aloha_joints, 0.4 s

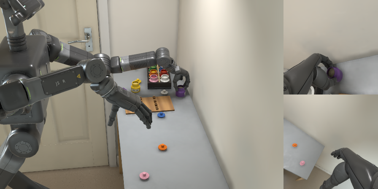R joints 3 119 14 124 98 -58 44, 384 -327 338, 0 0 -100, 100 0 0, 96, tips 15 -12 123, 21 106 124, 4 106 125, -13 107 122, -28 104 102. L joints 53 20 -23 55 11 -70 33, 672 336 52, 0 0 -100, -90 -43 0, 31, tips 15 -24 124, 24 -69 125, 6 -70 125, -9 -40 59, -21 -40 54. Torso joints 345. Base. Camera 360 -1267 1030, 6 84 -53, 100 -7 -1
[0.925, 0.346, -0.396, 0.965, 0.191, -1.225, 0.572, 0.32, 0.015, -0.024, 0.124, 0.024, -0.069, 0.125, 0.006, -0.070, 0.125, -0.009, -0.040, 0.059, -0.021, -0.040, 0.054, 0.059, 2.071, 0.252, 2.169, 1.718, -1.020, 0.769, 1.00, 0.015, -0.012, 0.123, 0.021, 0.106, 0.124, 0.004, 0.106, 0.125, -0.013, 0.107, 0.122, -0.028, 0.104, 0.102, 0.345, 0.000, 0.000, 0.000]

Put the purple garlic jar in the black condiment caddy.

[0.977, 0.374, -0.383, 1.046, 0.220, -1.348, 0.546, 0.17, 0.016, -0.041, 0.120, 0.023, -0.060, 0.123, 0.006, -0.061, 0.122, -0.010, -0.042, 0.056, -0.021, -0.041, 0.051, 0.059, 2.071, 0.252, 2.169, 1.717, -1.020, 0.770, 1.00, 0.015, -0.012, 0.123, 0.021, 0.106, 0.124, 0.004, 0.106, 0.125, -0.013, 0.107, 0.122, -0.028, 0.104, 0.102, 0.345, 0.000, 0.000, 0.000]
